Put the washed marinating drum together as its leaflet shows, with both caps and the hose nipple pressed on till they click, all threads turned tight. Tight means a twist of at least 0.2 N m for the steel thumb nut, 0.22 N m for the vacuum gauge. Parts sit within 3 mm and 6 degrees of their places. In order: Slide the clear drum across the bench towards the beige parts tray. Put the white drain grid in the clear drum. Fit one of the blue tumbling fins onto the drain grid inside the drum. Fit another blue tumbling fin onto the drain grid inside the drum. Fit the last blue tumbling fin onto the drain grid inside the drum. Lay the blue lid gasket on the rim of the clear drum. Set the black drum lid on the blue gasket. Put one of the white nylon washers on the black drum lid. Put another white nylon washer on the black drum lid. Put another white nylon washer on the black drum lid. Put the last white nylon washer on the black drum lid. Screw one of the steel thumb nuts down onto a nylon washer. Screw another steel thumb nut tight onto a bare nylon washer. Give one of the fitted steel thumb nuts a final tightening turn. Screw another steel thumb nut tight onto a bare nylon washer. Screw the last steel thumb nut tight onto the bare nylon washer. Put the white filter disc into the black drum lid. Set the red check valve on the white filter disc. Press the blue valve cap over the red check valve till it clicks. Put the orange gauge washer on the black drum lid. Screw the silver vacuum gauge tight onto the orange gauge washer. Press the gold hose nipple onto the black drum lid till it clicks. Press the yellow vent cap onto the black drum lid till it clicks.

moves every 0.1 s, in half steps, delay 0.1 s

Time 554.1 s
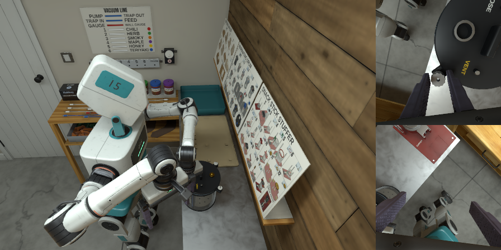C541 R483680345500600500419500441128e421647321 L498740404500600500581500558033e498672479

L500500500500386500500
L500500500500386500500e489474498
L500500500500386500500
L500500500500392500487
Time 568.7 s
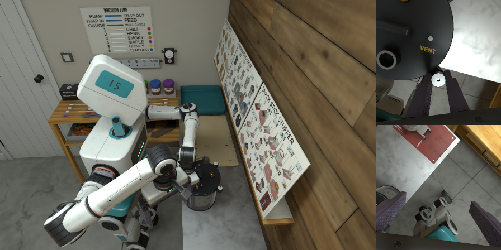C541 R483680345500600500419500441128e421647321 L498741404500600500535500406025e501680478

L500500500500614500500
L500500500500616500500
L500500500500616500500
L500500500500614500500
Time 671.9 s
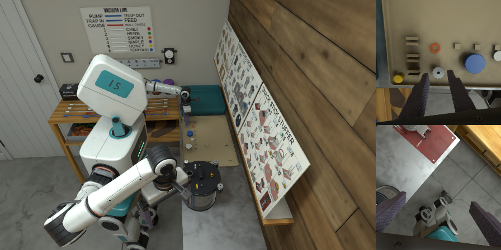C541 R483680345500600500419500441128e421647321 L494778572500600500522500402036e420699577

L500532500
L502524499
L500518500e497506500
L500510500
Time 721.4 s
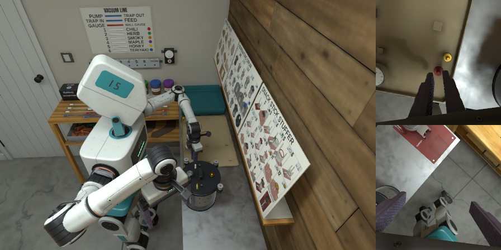C541 R483680345500600500419500441128e421647321 L508779485500600500539500408018e482701554

L499520498
L500514500
L500508500
hold
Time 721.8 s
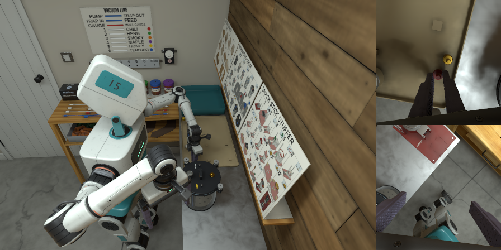C541 R483680345500600500419500441128e421647321 L508784484500600500539500408018e483703554

hold
L500498500500502500482
hold
L500500500
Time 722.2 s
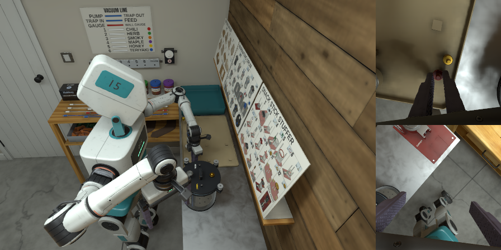C541 R483680345500600500419500441128e421647321 L508784484500600500539500408018e483703554

hold
hold
hold
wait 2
L500472500
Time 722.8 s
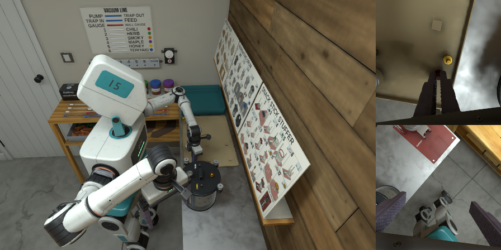C541 R483680345500600500419500441128e421647321 L508784484500600500538500408008e483703554

L499442498
L499426496
L500420493
L500418486
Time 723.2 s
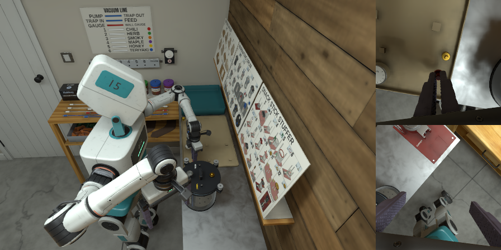C541 R483680345500600500419500441128e421648321 L508773484501600500538500408008e483699555

L497418478e516462481
L497416468e522454472
L497412461e526458464
L495412452e531462456
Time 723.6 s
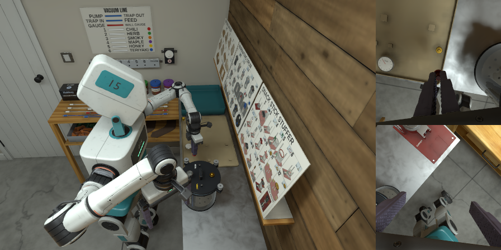C541 R483680345500600500419500441128e421648321 L507755479501600500538500408008e486691551

L494416443e534458444
L493422434e532452438
L493428427
L494436421
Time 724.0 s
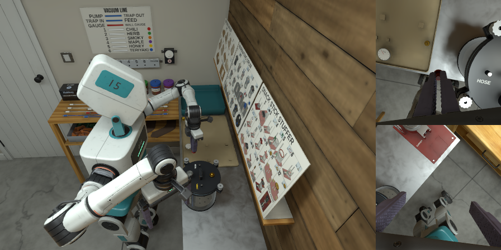C541 R483680345500600500419500441128e421647321 L506736467500600500538500408008e493681539

L493446414
L490466406
L490484402
L491500411
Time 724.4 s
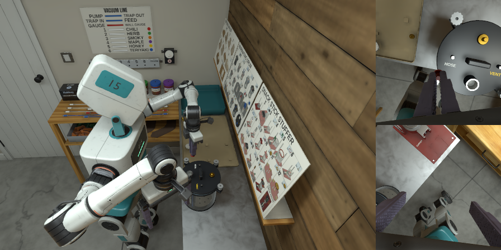C541 R483680345500600500419500441128e421647321 L504724448500600501538501408008e499673520

L493510424
L494512443
L497510461
L499504481
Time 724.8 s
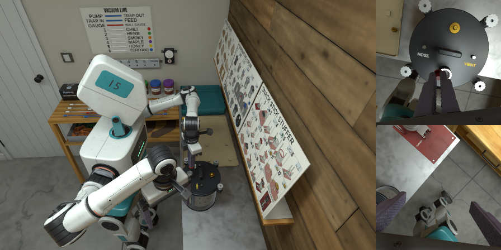C541 R483680345500600500419500441128e421647321 L502725431500600501538501408008e501672504

hold
hold
hold
L495514496
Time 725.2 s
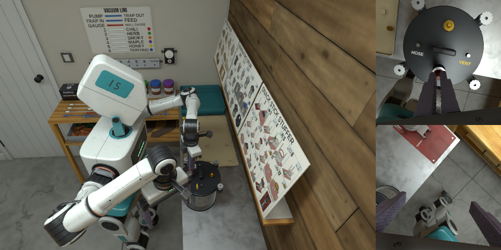C541 R483680345500600500419500441128e421647321 L502726428500600500538500408008e501672502

L489526495e502504499
L490526497
L496518498
hold
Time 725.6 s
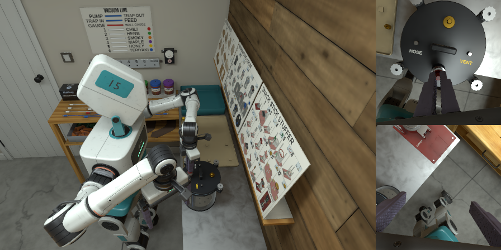C541 R483680345500600500419500441128e421647321 L501730428500600500538500408008e502673502

hold
L500500500
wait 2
L500502500
hold
L500506500
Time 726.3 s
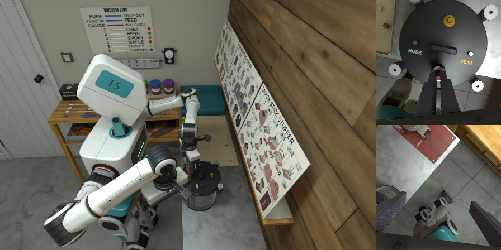C541 R483680345500600500419500441128e421647321 L501731428500600500538500408008e502673502

L500510500
L501510502
L501510502
L500510500
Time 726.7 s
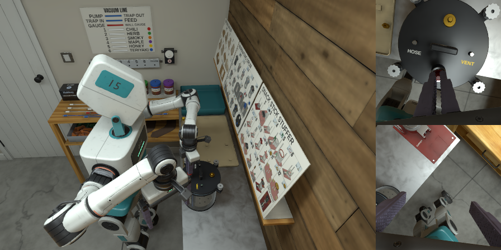C541 R483680345500600500419500441128e421647321 L501733428500600500538500408008e502674502

L500510500
L500508500
L500508500
hold
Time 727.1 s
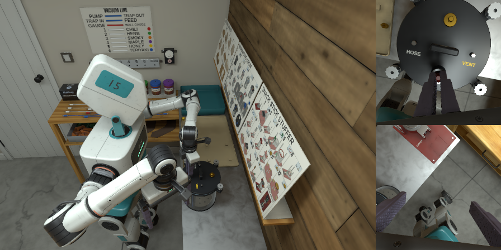C541 R483680345500600500419500441128e421647321 L501735428500600500538500408008e502675502

hold
L500502500500500500510
L500502500500500500508
hold
hold
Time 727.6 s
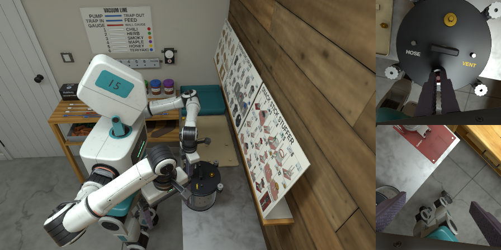C541 R483680345500600500419500441128e421647321 L501735428500600500538500408010e503676502

hold
hold
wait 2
L500474503
L499448513500500500537
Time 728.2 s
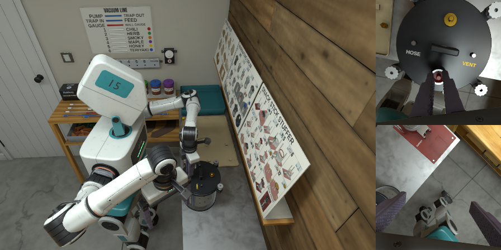C541 R483680345500600500419500441128e421647321 L501735428500600500538500408016e503676503

L500448542
L500466573
L501484592
L500496600
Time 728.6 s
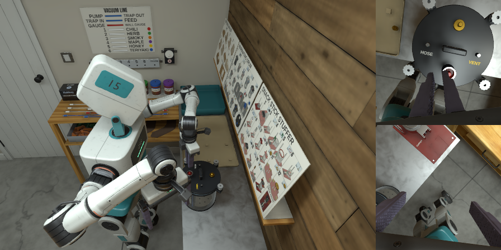C541 R483680345500600500419500441128e421647321 L501726437500600500538500408016e501672511

L499508603e473514597
L501516602e466518595
L501524599e461524591
L500530598
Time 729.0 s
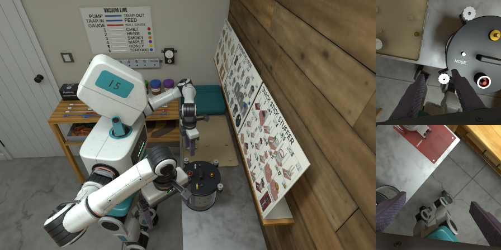C541 R483680345500600500419500441128e421648321 L501727459501600499538499408053e495676533

L500536598
L501542595
L501546592
L500548590
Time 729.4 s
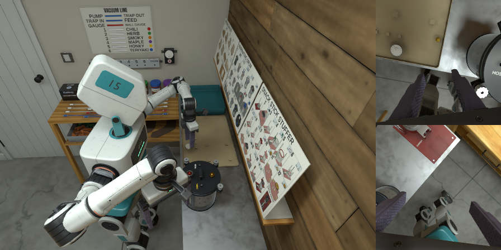C541 R483680345500600500419500441128e421648321 L501735481500600499538499408053e483684552

L499550589
L501550588
L502550589
L502552589
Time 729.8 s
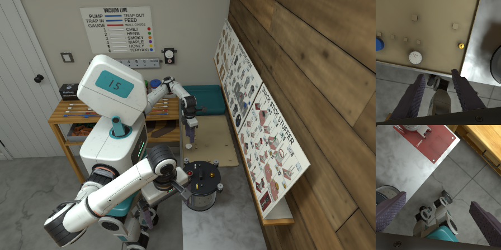C541 R483680345500600500419500441128e421648321 L501746500500600499538499408053e467692566

L501552588
L501550588
L501550588
L502552589
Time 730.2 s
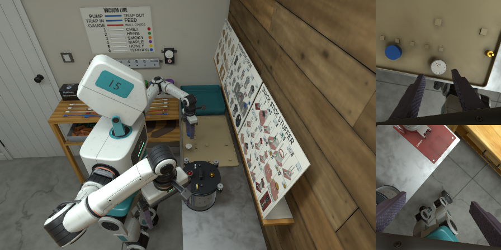C541 R483680345500600500419500441128e421648321 L501757520500600500538500408053e449696574

L502552589
L499550586502498499500
L501544578
Re500500500 L500538566e474504501
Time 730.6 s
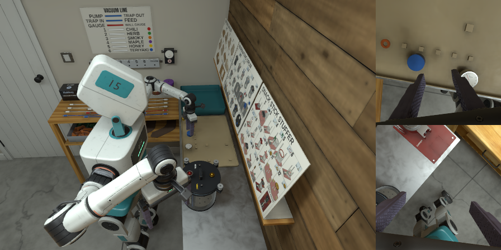C541 R483680345500600500419500441128e421648321 L501769540500600500539500408053e436696577

L501528550
L501518533
L498510518
hold
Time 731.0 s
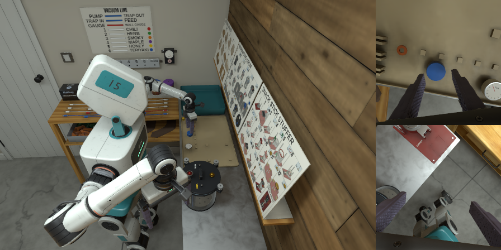C541 R483680345500600500419500441128e421648321 L501776551500600500539500408053e432696577

hold
hold
hold
L502518499
L502536499
